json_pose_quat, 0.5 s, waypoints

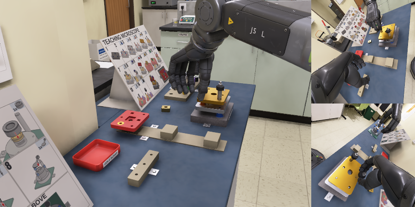R 460 -2 129, 0 -1 -100, -9 100 -1, 19, tips 15 29 124, 24 62 125, 7 64 125, -10 40 62, -21 39 56. L 419 299 202, 0 0 -100, -71 71 0, 36, tips 15 -21 124, 21 -72 125, 4 -72 125, -12 -73 122, -27 -75 109. Base. Camera 264 906 439, 36 -84 -40, -92 -38 -2
{"right": {"position": [0.460, -0.002, 0.129], "rotation": [0.001, 0.046, -0.999, 0.003], "gripper": 0.019, "thumb": [0.015, 0.029, 0.124], "index": [0.024, 0.062, 0.125], "middle": [0.007, 0.064, 0.125], "ring": [-0.010, 0.040, 0.062], "little": [-0.021, 0.039, 0.056]}, "left": {"position": [0.419, 0.299, 0.202], "rotation": [0.000, 0.382, -0.924, 0.001], "gripper": 0.036, "thumb": [0.015, -0.021, 0.124], "index": [0.021, -0.072, 0.125], "middle": [0.004, -0.072, 0.125], "ring": [-0.012, -0.073, 0.122], "little": [-0.027, -0.075, 0.109]}, "base": [0.000, 0.000, 0.000]}

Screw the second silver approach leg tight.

{"right": {"position": [0.460, 0.000, 0.129], "rotation": [-0.001, -0.373, -0.928, 0.000], "gripper": 0.003, "thumb": [0.017, 0.043, 0.120], "index": [0.023, 0.056, 0.123], "middle": [0.006, 0.056, 0.122], "ring": [-0.010, 0.040, 0.058], "little": [-0.021, 0.040, 0.053]}}
